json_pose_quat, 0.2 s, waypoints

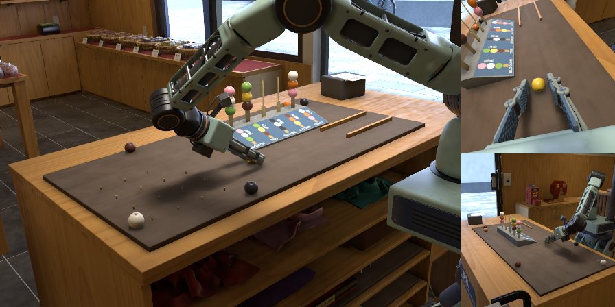R 498 146 38, 3 -81 -59, -100 -4 0, 41. Base. Camera -357 881 468, 73 -58 -35, -63 -77 -5
{"arm": {"position": [0.498, 0.146, 0.038], "rotation": [0.313, 0.642, -0.618, 0.328], "gripper": 0.041}, "base": [0.000, 0.000, 0.000]}

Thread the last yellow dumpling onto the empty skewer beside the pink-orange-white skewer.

{"arm": {"gripper": 0.022}}
